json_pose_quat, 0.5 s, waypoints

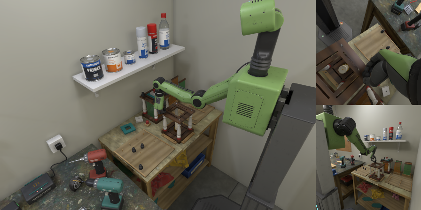R 596 -161 237, 8 -56 -83, -13 82 -56, 21, tips 15 28 124, 23 62 125, 7 66 126, -10 42 59. Base. Camera -50 728 1067, 50 -64 -58, -81 -59 -5
{"arm": {"position": [0.596, -0.161, 0.237], "rotation": [0.020, -0.072, 0.953, -0.295], "gripper": 0.021, "thumb": [0.015, 0.028, 0.124], "index": [0.023, 0.062, 0.125], "middle": [0.007, 0.066, 0.126], "ring": [-0.010, 0.042, 0.059]}, "base": [0.000, 0.000, 0.000]}

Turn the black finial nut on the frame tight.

{"arm": {"position": [0.601, -0.166, 0.236], "rotation": [-0.143, 0.462, 0.834, -0.266], "gripper": 0.007, "thumb": [0.016, 0.033, 0.122], "index": [0.023, 0.059, 0.124], "middle": [0.006, 0.059, 0.123]}, "base": [0.000, 0.000, -0.002]}
